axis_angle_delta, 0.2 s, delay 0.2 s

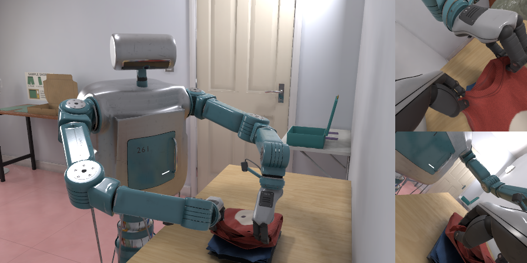R 482 -15 87, -21 40 -90, -41 79 45, 0, tips 16 42 122, 19 58 125, 4 56 124. L 604 47 89, -15 29 -95, -44 84 32, 0, tips 17 -41 122, 23 -56 125, 4 -55 124. Base. Camera 1113 -629 580, -73 64 -24, 66 75 0

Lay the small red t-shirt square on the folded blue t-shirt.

right position: 0.2 -0.5 -1.5; rotation: 0.89 0.46 -0.03 1.0; gripper: 0.0; thumb: 0.2 2.2 -1.1; index: 0.1 -1.9 -0.8; middle: 0.1 -0.8 -0.4
left position: 0.3 -0.6 -1.6; rotation: 0.93 0.37 0.00 0.7; thumb: 0.1 -2.3 -1.1; index: -0.3 1.7 -0.8; middle: 0.0 0.7 -0.3
base: 0.0 0.0 0.0
